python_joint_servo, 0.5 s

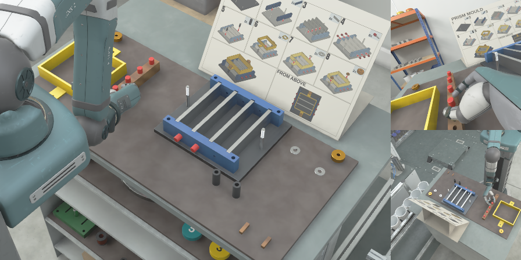R joints -22 86 118 -90 70, 458 200 50, 39 77 -51, 89 -45 0, 15, tips 16 26 125, 15 68 125, 7 43 74. Torso joints 876. Base. Camera -243 -623 1079, 52 42 -74, 63 -78 0
arm.servo_j([-0.383, 1.506, 2.058, -1.572, 1.223])
arm.gripper.move(0.015)
arm.move_thumb(0.016, 0.026, 0.125)
arm.move_index(0.015, 0.068, 0.125)
arm.move_middle(0.007, 0.043, 0.074)
torso.move(0.876)
base.move(0.000, 0.000, 0.000)

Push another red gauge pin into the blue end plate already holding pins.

arm.servo_j([-0.384, 1.505, 2.057, -1.569, 1.223])
arm.gripper.move(0.004)
arm.move_thumb(0.015, 0.034, 0.125)
arm.move_index(0.015, 0.061, 0.126)
arm.move_middle(0.006, 0.043, 0.074)
